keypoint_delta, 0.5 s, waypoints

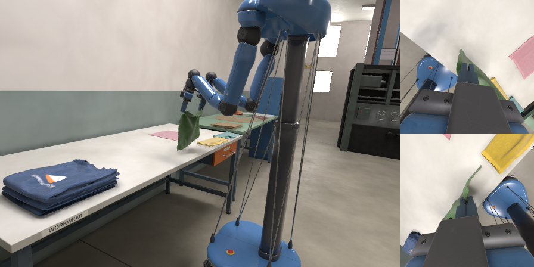R 15 180 1706, -25 96 13, 94 20 28, 5. L -97 179 1545, -26 96 14, -11 -17 98, 3. Base. Camera 1266, 1 20 98, 100 -7 0

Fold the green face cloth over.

R502478502495496506485495505 L517477488492497499493497509 B500500500
